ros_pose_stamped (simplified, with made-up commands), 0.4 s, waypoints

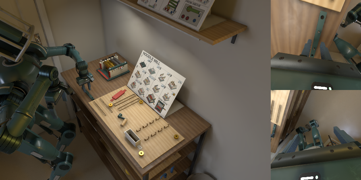R 281 -266 1114, -1 0 -100, -26 -97 0, 110. L 352 180 841, 0 0 -100, -87 -49 0, 30. Base. Camera 550 -1034 1854, 10 75 -65, 99 -13 0
right_pose: {position: {x: 0.2812, y: -0.2657, z: 1.1142}, orientation: {x: -0.992, y: 0.130, z: 0.003, w: 0.000}}
right_gripper: {position: 0.1100}
left_pose: {position: {x: 0.3519, y: 0.1799, z: 0.8412}, orientation: {x: -0.862, y: 0.507, z: 0.000, w: 0.001}}
left_gripper: {position: 0.0295}
base: {forward: 0.0000, left: 0.0000, turn_left: 0.000}

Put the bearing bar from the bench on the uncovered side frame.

right_pose: {position: {x: 0.2812, y: -0.2658, z: 1.1142}, orientation: {x: -0.992, y: 0.130, z: 0.003, w: 0.001}}
left_pose: {position: {x: 0.3521, y: 0.1801, z: 0.8414}, orientation: {x: -0.862, y: 0.507, z: -0.001, w: -0.003}}
left_gripper: {position: 0.0355}
base: {forward: 0.0001, left: -0.0002, turn_left: 0.000}
